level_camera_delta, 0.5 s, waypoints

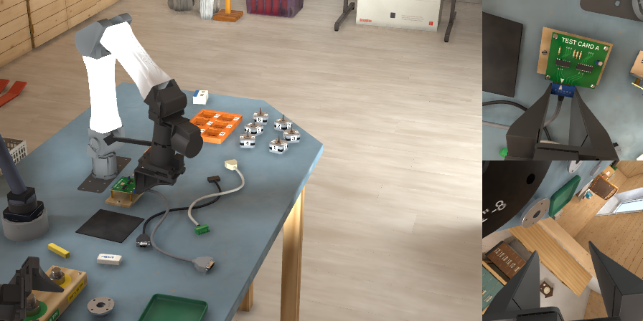R -314 832 1049, 87 32 36, -12 -58 81, 75. L -241 904 1622, -16 99 4, 31 2 95, 31. Camera 943, 0 46 89, 100 0 0

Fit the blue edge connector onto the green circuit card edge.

L499500501501500501515
